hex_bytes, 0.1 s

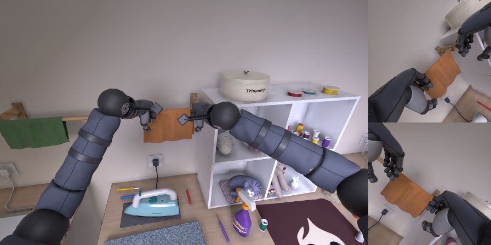R 42 301 577, -13 87 48, -20 -50 84, 28, tips 15 25 125, 21 68 126, 4 68 126, -13 69 122, -27 71 109. L -125 297 567, 7 93 36, -18 37 -91, 28, tips 15 -25 125, 21 -68 126, 4 -68 125, -12 -68 121, -27 -71 109. Base. Head 0 27. Camera 1581, 0 45 89, 100 0 0

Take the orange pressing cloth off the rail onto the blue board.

7E48C37D67F47FE7EFB618008008008008008008008008008008008008008008007F47787AC7F17F27BDB4D800800800800800800800800800800800800800800800800800800800800
